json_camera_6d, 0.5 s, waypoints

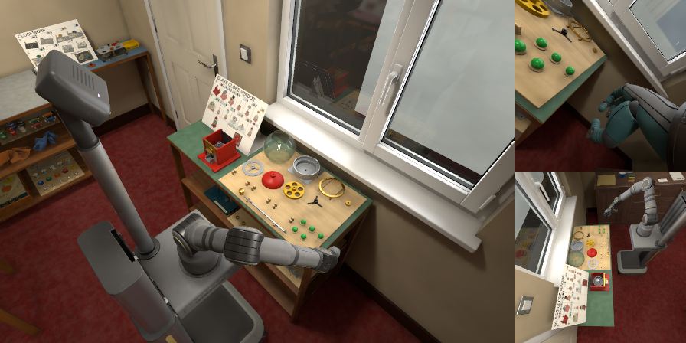R 269 338 1105, 1 66 75, 75 -50 44, 9, tips 14 24 90, 15 55 92, 5 36 62. Base. Camera 1920, 0 -68 -74
{"arm": {"position": [0.269, 0.338, 1.105], "rotation": [-0.665, -0.557, 0.497, 0.747, -0.501, 0.437], "gripper": 0.009, "thumb": [0.014, 0.024, 0.090], "index": [0.015, 0.055, 0.092], "middle": [0.005, 0.036, 0.062]}, "base": [0.000, 0.000, 0.000]}

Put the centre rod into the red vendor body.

{"arm": {"position": [0.235, 0.159, 1.138], "rotation": [-0.667, -0.471, 0.577, 0.740, -0.506, 0.443], "gripper": 0.009, "thumb": [0.015, 0.024, 0.091], "index": [0.015, 0.055, 0.092], "middle": [0.005, 0.037, 0.062]}, "base": [0.000, 0.000, 0.000]}
